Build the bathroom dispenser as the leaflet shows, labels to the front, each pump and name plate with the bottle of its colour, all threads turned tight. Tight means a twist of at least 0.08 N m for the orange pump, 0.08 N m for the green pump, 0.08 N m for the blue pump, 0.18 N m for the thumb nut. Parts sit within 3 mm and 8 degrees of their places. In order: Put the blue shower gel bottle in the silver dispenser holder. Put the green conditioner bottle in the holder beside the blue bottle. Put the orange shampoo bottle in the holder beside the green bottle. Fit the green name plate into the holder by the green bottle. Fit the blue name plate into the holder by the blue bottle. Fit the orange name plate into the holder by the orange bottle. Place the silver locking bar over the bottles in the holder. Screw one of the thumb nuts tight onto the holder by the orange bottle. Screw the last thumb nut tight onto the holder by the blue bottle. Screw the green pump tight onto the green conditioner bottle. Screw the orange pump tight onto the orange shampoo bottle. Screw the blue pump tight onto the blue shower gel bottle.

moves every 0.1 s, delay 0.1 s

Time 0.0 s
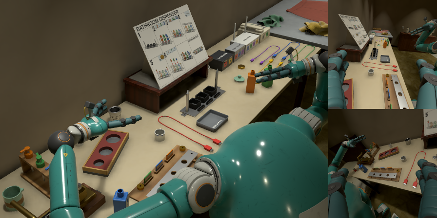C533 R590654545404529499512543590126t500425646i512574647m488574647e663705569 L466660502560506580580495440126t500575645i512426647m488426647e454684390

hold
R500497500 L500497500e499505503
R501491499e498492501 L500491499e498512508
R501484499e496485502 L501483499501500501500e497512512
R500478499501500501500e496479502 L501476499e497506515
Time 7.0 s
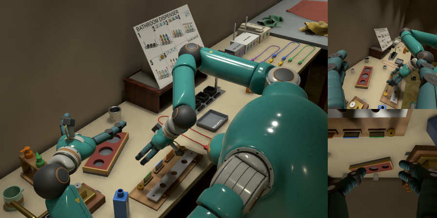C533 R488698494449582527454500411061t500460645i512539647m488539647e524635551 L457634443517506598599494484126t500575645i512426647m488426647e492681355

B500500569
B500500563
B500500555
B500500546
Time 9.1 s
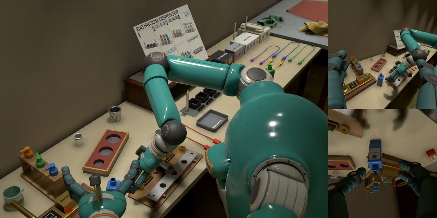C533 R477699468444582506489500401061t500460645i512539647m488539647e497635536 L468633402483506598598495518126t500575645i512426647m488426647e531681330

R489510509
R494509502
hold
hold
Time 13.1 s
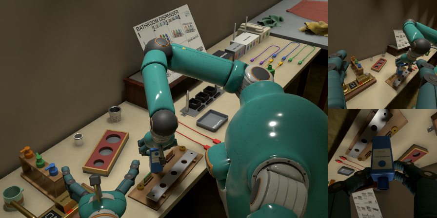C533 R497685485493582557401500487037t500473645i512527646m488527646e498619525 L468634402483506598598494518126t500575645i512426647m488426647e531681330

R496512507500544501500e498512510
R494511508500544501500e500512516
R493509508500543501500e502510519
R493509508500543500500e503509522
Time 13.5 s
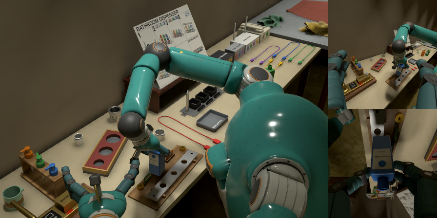C533 R497690488526582552410500544037t500473645i512527646m488527646e497625529 L468633402483506598598495518126t500575645i512426647m488426647e531681330

R492509508500544500500e504510525
R491507509500544501500e507507529
R491505509500543501500e510504531
R492505509500543500500e512504533
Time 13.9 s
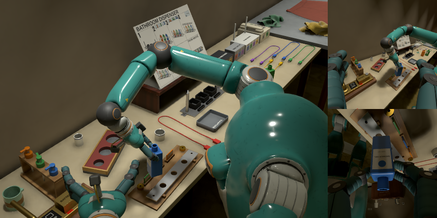C533 R493694491554582520465500594037t500473645i512527646m488527646e499628540 L468633402483506598598495518126t500575645i512426647m488426647e531681330

R491503508500544500500e516501535
R491502509500544500500
R490501509500543501500
R490501508500543500500
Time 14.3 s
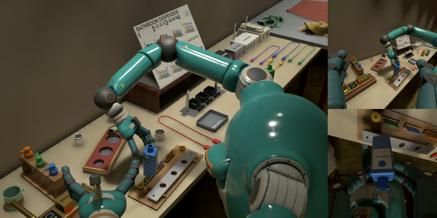C533 R490695493555582483530500595037t500473645i512527646m488527646e506629555 L468633402483506598598495518126t500575645i512426647m488426647e531681330

R490499508500544500500
R490499508500544500500e531489532
R490498507500544500500
R489496507500544500500
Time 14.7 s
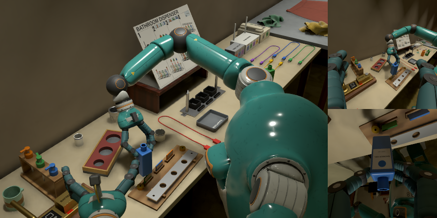C533 R485695496533582453582500557037t500473645i512527646m488527646e518627570 L468633402483506598598495518126t500575645i512426647m488426647e531681330

R488495507500543500500
R487494506500543501500
R487494505500541500500
R488493504500538500500
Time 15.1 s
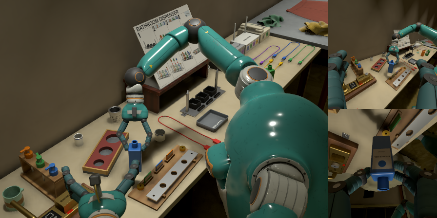C533 R479693498497582443600500495037t500473645i512527646m488527646e531622579 L468634402483506598598494518126t500575645i512426647m488426647e531681330

R488493504500534500500e510477498
R489492503500531500500
R489492502500528500500
R489494502499528499500
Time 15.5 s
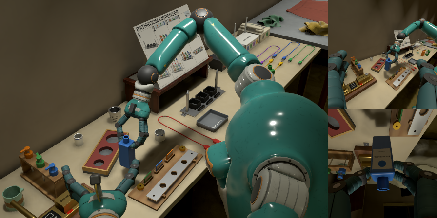C533 R473690500470582451585500448037t500473645i512527646m488527646e537612579 L469633402483506598598495518126t500575645i512426647m488426647e531681330

R487492503500528499500e496488491
R486490503500528500500e494497494
R482488504500531500500e490504496
R475481506500535500500e484500489
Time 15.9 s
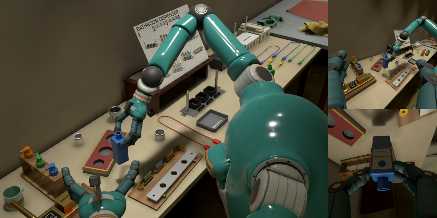C533 R467686501453582468557500418037t500473645i512527646m488527646e535607576 L468634402483506598598494518126t500575645i512426647m488426647e531681330

R471480507500534500500e480492480
R472481506500525501500e484491482
R479486505500515500500e490494488
R490492503
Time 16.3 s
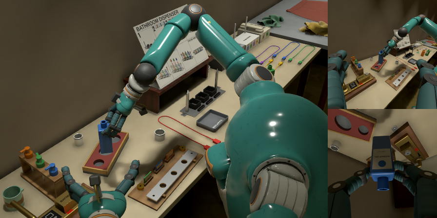C533 R455678505444582490518500402037t500473645i512527646m488527646e528606569 L468634402483506598598494518126t500575645i512426647m488426647e531681330

hold
hold
hold
B500500498
B500498492
